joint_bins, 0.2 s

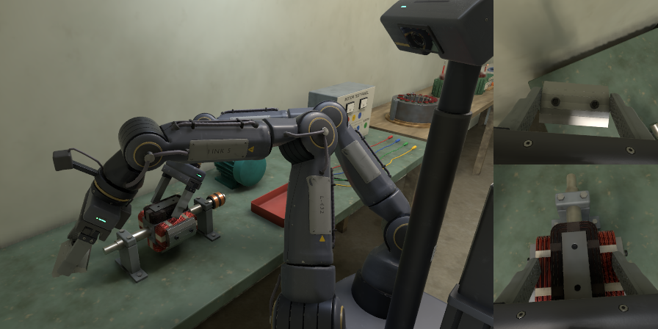R joints -26 51 21 59 -2 61 128, 510 202 134, 0 62 -79, 100 1 0, 85. L joints -60 52 -135 100 39 61 168, 364 470 224, 30 53 -80, 87 -49 1, 80. Torso joints 317. Base. Camera -183 600 599, 65 -64 -41, -70 -71 1

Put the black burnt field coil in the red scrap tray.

128 128 128 128 128 128 128 104 128 128 128 128 128 128 128 162 128 128 128 128
